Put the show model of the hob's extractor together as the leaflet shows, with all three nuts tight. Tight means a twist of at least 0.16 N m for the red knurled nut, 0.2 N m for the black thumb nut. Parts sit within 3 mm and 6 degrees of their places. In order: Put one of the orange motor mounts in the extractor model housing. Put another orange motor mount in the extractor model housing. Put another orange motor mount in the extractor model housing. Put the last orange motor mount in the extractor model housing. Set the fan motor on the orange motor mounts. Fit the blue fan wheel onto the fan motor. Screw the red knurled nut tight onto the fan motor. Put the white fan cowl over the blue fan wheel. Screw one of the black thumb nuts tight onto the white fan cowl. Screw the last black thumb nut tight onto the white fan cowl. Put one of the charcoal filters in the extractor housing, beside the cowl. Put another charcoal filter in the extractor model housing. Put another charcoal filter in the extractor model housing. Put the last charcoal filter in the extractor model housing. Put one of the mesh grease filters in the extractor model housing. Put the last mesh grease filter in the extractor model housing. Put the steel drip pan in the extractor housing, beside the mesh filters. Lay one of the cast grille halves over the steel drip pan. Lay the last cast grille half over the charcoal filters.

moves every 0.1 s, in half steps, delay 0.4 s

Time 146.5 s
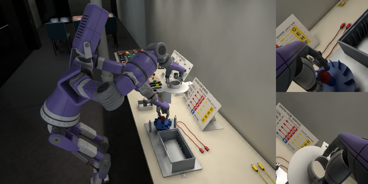C530 R541617474501600500593499536034t515514624i515580625m507545563r490543556e467598419 L529692502500600500400500510010t501471624i529436625m507455570r490458562e474639575

Lt502484496i502517496
Lt498485497i502516496
Lt498485496i503516495
Lt498484496i504516495
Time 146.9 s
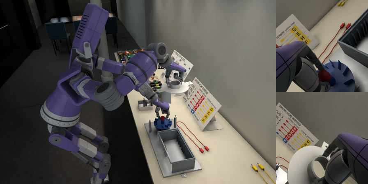C530 R541617474501600500593499536034t515514624i515580625m507545563r490543556e467598419 L529692502500600500400500510014t515474624i515434625m507455570r490458562e474639575

Lt498484496i504516495
Lt498483496i504517495
Lt499482497i503517495
Lt500481497i502517495
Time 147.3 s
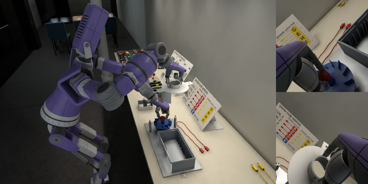C530 R541617473501600500593499535034t515514624i515580625m507545563r490543556e467598419 L529692502500600500400500510012t513472624i516435626m507455570r490458562e474639575

Li500517495
Lt504482497i498517495
Lt497498500i502502500
Lt496501500i503499500
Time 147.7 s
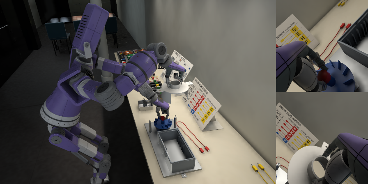C530 R541617474501600500593499535034t515514624i515580625m507545563r490543556e467598419 L529692502500600500400500510008t506470624i524438626m507455570r490458562e474639575

Lt496502500i503498500
L500502500t501504500i500496500
Lt507507500i493493500
Lt513508500i487492500
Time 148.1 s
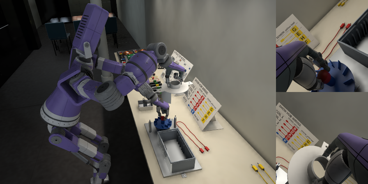C530 R541617474501600500593499536034t515514624i515580625m507545563r490543556e467598419 L529691502500600500400500510004t500467624i529441626m507455570r490458562e474639575

Lt514506500i486495500
Lt510500499i492501499
Lt505491498i497510498
Lt502485497i501516497
